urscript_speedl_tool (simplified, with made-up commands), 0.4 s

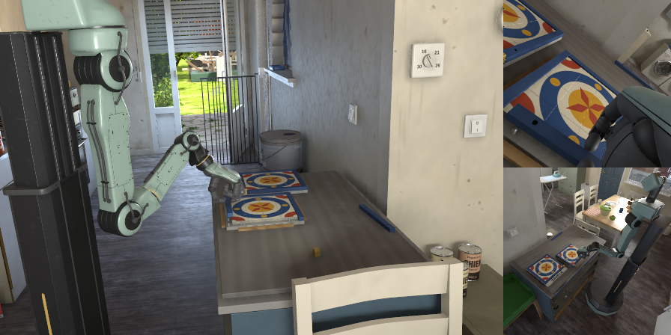R -105 552 1484, 1 100 -1, 99 -1 10, 5, tips 22 38 128, 24 70 130, 8 54 76, -14 52 67. Base. Camera 617, -1 27 96, 100 5 0

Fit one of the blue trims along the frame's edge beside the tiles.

speedl(in_tool([0.032, -0.015, 0.019, 0.00, 0.00, 0.01]), a=5)
rq_move(255)
set_thumb([0.000, 0.000, 0.000])
set_index([0.000, 0.000, 0.000])
set_middle([0.000, 0.000, 0.000])
set_ring([0.000, 0.000, 0.000])
set_base([0.000, 0.000, 0.000])
